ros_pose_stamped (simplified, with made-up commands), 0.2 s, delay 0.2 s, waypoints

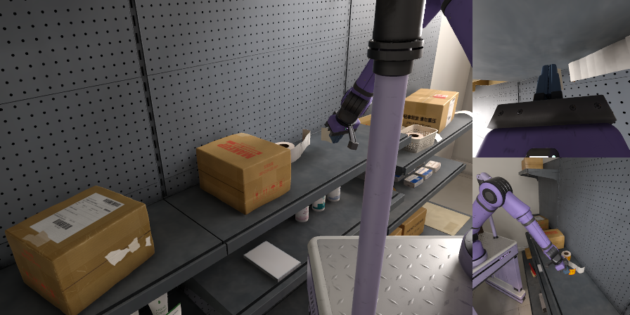R 906 131 54, 53 21 -82, -38 93 0, 0. Camera -276 364 517, 91 9 -41, 7 -100 -6
pose: {position: {x: 0.9057, y: 0.1313, z: 0.0537}, orientation: {x: -0.183, y: 0.936, z: 0.057, w: 0.295}}
gripper: {position: 0.0000}

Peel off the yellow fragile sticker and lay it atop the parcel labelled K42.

pose: {position: {x: 0.8953, y: 0.1266, z: 0.0816}, orientation: {x: -0.181, y: 0.936, z: 0.056, w: 0.298}}
gripper: {position: 0.0028}
